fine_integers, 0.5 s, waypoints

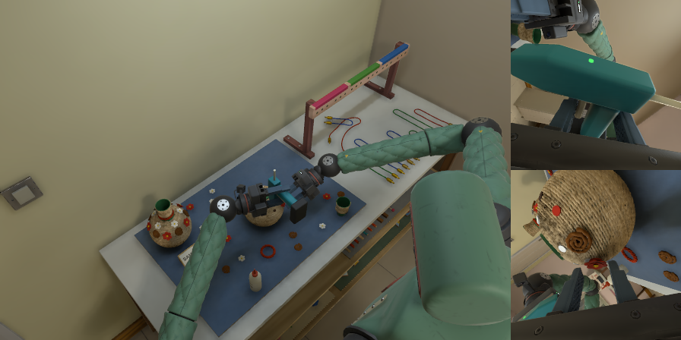R 658 -211 910, 17 90 -39, -44 -28 -85, 37. L 601 -150 1062, -44 -90 0, 3 -2 100, 46. Base. Camera 53 427 2083, 51 -42 -75, -67 -74 -4
65830,-21144,91007,-18915,5634,1311,3694,60093,-15038,106175,15489,-3352,-3877,4590,0,0,0

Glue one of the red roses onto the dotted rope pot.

62623,-23158,92261,-20078,7056,1624,3694,60069,-15042,106222,15462,-3336,-3891,4481,0,2,3
